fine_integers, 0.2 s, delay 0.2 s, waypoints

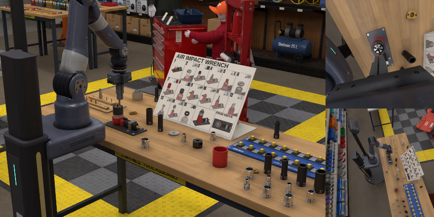R 357 34 148, -1 0 -100, 100 -1 -1, 2. Base. Camera -1069 -1582 833, 69 65 -33, 69 -73 0
35745,3412,14750,-22255,-22090,61,216,0,0,0

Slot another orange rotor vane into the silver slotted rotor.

35717,3404,14218,-22414,-22039,59,33,-9,76,0
